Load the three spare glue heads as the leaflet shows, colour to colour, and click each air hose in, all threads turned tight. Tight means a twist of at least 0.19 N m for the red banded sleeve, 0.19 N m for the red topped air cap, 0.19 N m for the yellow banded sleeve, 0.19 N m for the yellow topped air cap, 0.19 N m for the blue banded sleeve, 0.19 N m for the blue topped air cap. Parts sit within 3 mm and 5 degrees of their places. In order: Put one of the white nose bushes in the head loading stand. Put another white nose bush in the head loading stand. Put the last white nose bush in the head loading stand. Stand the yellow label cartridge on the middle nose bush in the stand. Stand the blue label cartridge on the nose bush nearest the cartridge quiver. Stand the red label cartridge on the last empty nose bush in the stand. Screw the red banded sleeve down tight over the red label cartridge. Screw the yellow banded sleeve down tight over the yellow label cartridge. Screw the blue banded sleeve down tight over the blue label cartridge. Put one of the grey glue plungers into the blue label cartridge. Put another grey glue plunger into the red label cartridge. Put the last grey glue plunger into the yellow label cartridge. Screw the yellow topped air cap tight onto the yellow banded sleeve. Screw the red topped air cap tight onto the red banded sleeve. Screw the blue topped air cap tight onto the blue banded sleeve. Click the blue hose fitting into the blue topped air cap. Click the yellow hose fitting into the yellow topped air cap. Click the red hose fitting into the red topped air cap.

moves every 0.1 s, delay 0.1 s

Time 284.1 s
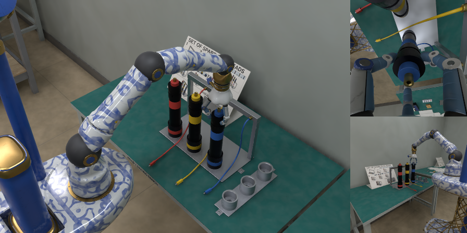C542 R543777560499600500599501484052t500467646i530517646m469515646e482685514

R502498500500553500500
R502498500499552500500
R502498500499553500500
R502498500500553500500
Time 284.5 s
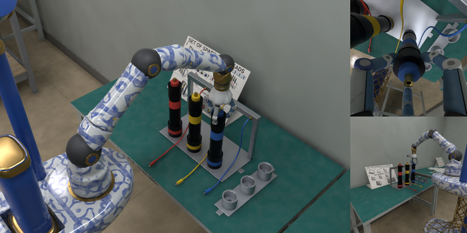C542 R543777561499600500559501419052t500467646i530517646m469515646e479686519

R502498499500553500500
R502498499499554500500
R502498499499554500500
R501498499499553500500
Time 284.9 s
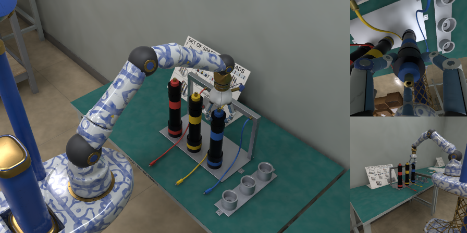C542 R543777561499600501484501401052t500468646i530518646m469515646e476687523

R501498499499553500500
R501498499500554500500i469483484m535484482
R501498499500548500500
R500499497499538501500i467484484m533481483e487515526
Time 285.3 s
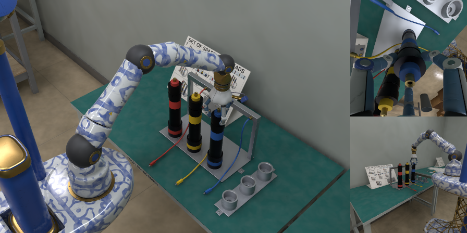C542 R543777561499600501419500441052t500468646i532516646m471518646e474688528

R501499497499530501500i465486483m531479482e478532545
R500500500500495500500i463491484m528474483e504495492
Ri463495485m526470483
Ri464496486
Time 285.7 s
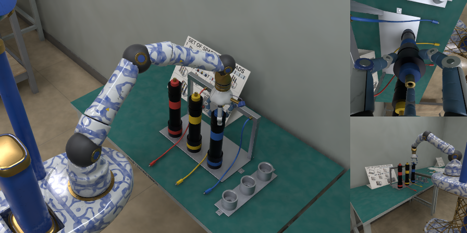C542 R544777560498600501409499458052t500468646i531512645m471522646e471693535

hold
hold
R498498502500503500500
R498498502500506500500i468493486m532472482e494503507
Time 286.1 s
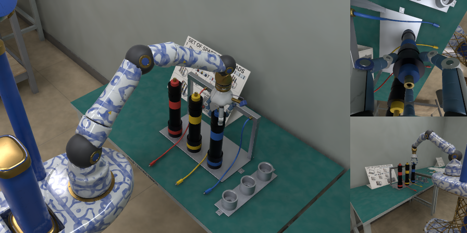C542 R544777560498600501411499454052t500468646i529514645m468520647e473690530

R498498502500507500500e492506513
R498498502500507500500i467496486m530470481e492507514
R500500500500499500500m530469480e502498496
Ri466498486m529468480
